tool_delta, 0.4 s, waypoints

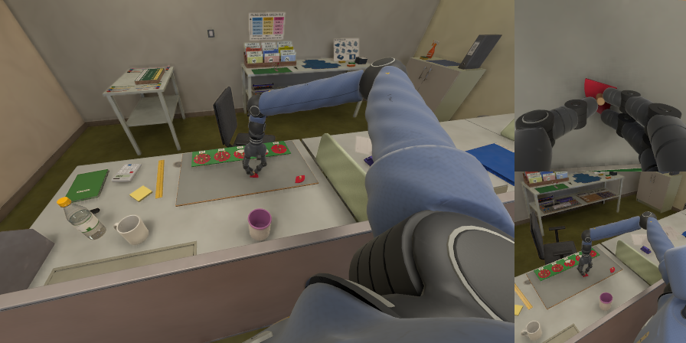R -20 678 760, -7 100 -2, -98 -7 -17, 4, tips 0 -15 177, 15 13 178, -15 12 178. Base. Head -34 42. Camera 717, 0 67 74, 100 0 0

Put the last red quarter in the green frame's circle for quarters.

R500501490500500500496t500504498i500496498m500497500 B500500500 E501500
